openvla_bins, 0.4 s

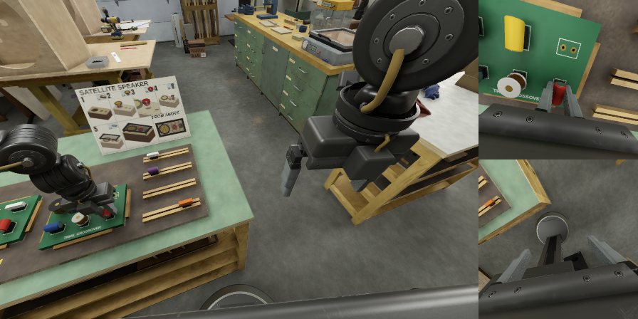R 136 42 287, 0 67 75, 100 -6 5, 110. L -422 170 571, -1 66 75, 94 -25 23, 20. Base. Camera 585, 0 -67 -74

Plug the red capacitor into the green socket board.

128 128 128 128 128 128 255 127 120 121 130 127 130 0 128 128 128
